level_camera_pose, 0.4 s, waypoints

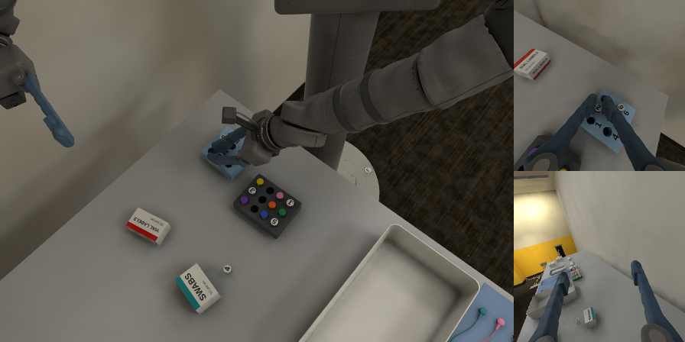R -334 427 253, 40 7 -91, -91 7 -40, 124. L -121 741 438, -69 69 20, 28 0 96, 12. Camera 790, -4 88 47, 100 5 0
R416607313540507409409507460124 L470685359431569520528500596012

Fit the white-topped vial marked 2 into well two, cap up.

L470685359431569520528500596026
